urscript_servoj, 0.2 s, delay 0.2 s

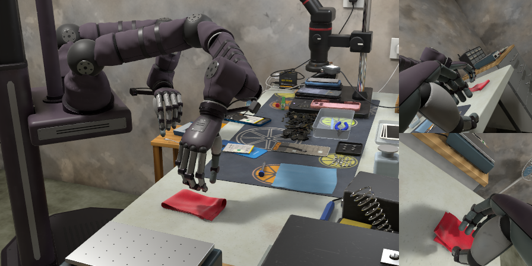R joints 14 69 -92 83 39 50 60, 227 -773 54, 0 0 -100, -79 -61 0, 30, tips 15 19 140, 21 65 140, 4 65 140, -13 65 136, -28 68 121. L joints -8 90 64 106 24 -12 -107, 225 -434 75, -17 -65 -74, 9 74 -67, 30, tips 15 -20 140, 21 -65 141, 4 -65 141, -13 -65 136, -27 -68 121. Torso joints 430. Camera -153 -1778 564, 32 88 -34, 94 -35 -3
servoj([0.2398, 1.2073, -1.5996, 1.4496, 0.6878, 0.8812, 1.0454]) # right
rq_move(187) # right
set_thumb([0.015, 0.019, 0.140]) # right
set_index([0.021, 0.065, 0.140]) # right
set_middle([0.004, 0.065, 0.140]) # right
set_ring([-0.013, 0.065, 0.136]) # right
set_little([-0.028, 0.068, 0.121]) # right
servoj([-0.1334, 1.5690, 1.1239, 1.8422, 0.4104, -0.2155, -1.8665]) # left
rq_move(189) # left
set_thumb([0.015, -0.020, 0.140]) # left
set_index([0.021, -0.065, 0.141]) # left
set_middle([0.004, -0.065, 0.141]) # left
set_ring([-0.013, -0.065, 0.136]) # left
set_little([-0.027, -0.068, 0.121]) # left
set_torso([0.430])

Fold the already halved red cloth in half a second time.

servoj([0.2756, 1.2228, -1.5832, 1.3849, 0.6828, 0.9010, 1.0797]) # right
rq_move(186) # right
set_thumb([0.015, 0.019, 0.139]) # right
set_little([-0.027, 0.068, 0.121]) # right
set_thumb([0.015, -0.021, 0.140]) # left
